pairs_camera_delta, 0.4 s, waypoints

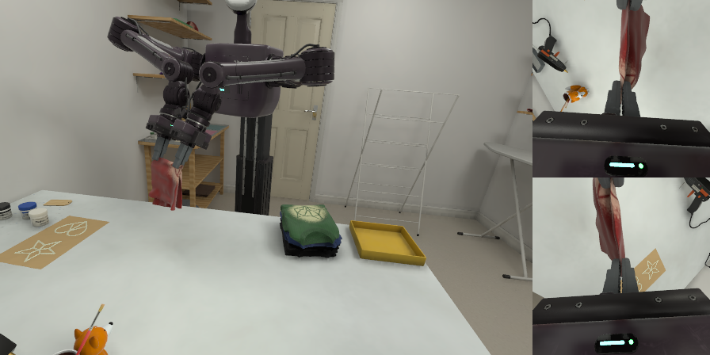R -344 -65 863, -25 96 -10, -52 -22 -82, 3. L -260 -38 803, -41 91 1, 52 23 82, 3. Base. Camera 548, 7 -94 -34

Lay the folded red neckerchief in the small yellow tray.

R: position x=+3 y=+0 z=+0 rotation rx=+0.2 ry=+0.1 rz=+0.4 grip=-3 | L: position x=+4 y=+1 z=-1 rotation rx=-0.1 ry=+0.0 rz=-0.1 grip=-3 | base forward=-25 left=+70 turn_left=+4.9
